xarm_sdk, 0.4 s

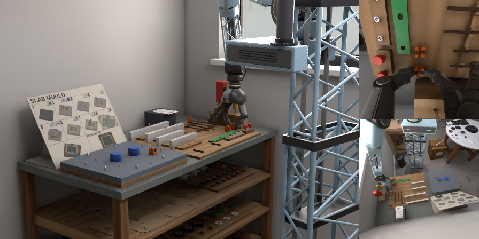R 648 -303 901, 0 0 -100, 98 20 0, 15, tips 0 -21 175, 30 120 161, 0 18 178, -30 117 164. Base. Camera -1216 1608 1543, 75 -63 -23, -64 -76 -1
arm.set_servo_cartesian([648.4, -303.2, 901.2, 179.9, -0.1, 101.6])
arm.set_gripper_position(86)
arm.move_thumb(0.0, -21.0, 175.5)
arm.move_index(30.3, 120.4, 160.5)
arm.move_middle(0.0, 17.7, 177.6)
arm.move_ring(-30.3, 117.0, 163.6)
base.move(0.0, 0.0, 0.0)

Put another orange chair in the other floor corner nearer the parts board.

arm.set_servo_cartesian([648.7, -303.3, 927.9, 179.9, -0.1, 101.6])
arm.set_gripper_position(3)
arm.move_thumb(0.0, -6.6, 170.3)
arm.move_index(30.3, 107.7, 169.0)
arm.move_middle(0.0, -4.7, 167.7)
arm.move_ring(-30.3, 108.6, 170.0)
